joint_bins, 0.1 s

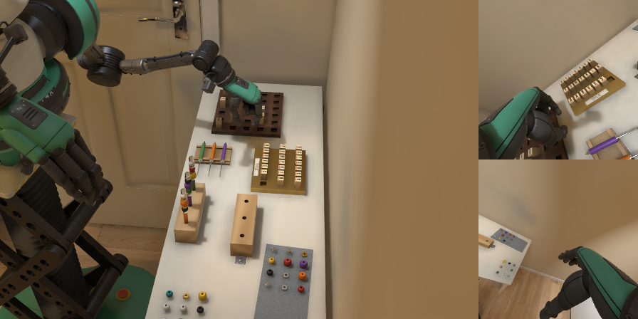R joints 98 79 -45 121 -88 104 -140, 367 -307 479, -1 0 -100, 100 0 -1, 96, tips 15 -12 123, 21 106 124, 4 106 125, -13 107 122, -28 104 102. L joints -6 32 13 122 24 -78 20, 432 369 93, 1 0 -100, -97 -23 -1, 12, tips 15 -28 124, 16 -66 125, 6 -43 73, -10 -40 66, -22 -40 59. Torso joints 305. Base. Camera 795 -789 1036, -24 71 -66, 95 31 0

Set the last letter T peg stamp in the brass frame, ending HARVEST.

128 128 128 128 128 128 128 255 128 128 128 128 128 128 128 128 128 128 128 128 128 128 128 113 128 147 130 141 133 116 31 128 128 128 128 128 128 128 128 128 128 128 128 128 128 128 128 128 128 128
